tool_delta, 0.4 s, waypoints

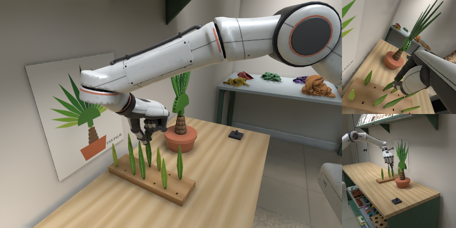R -81 356 603, 5 98 17, 64 -17 75, 0, tips 21 52 177, 24 71 177, 9 63 91, -14 59 81, -31 59 73. Base. Camera 1315, 0 40 91, 100 1 0

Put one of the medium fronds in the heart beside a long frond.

R495516426521499489500t502519494i503488495m500501499r500501499l501500500 B500500500
